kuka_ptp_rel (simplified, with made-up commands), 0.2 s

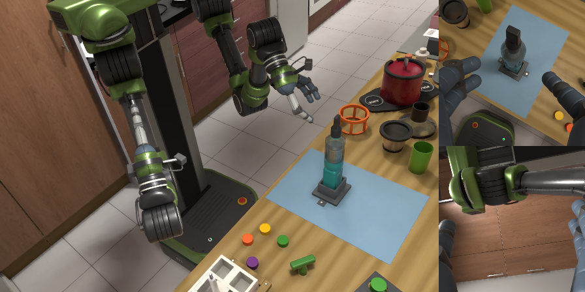R joints 35 32 95 -4 104 2, 336 -390 1186, -81 58 -2, -3 -8 -100, 126, tips 0 -75 146, 12 74 147, -12 74 147. L joints -31 42 117 1 -111 129, 597 -18 1106, 52 26 -81, 35 -93 -7, 69, tips 0 44 145, 12 -42 146, -12 -43 147. Torso joints 497. Base. Camera 976 -772 1745, -53 53 -66, 79 60 -15

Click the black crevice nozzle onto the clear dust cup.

L: GRIP(69.8)
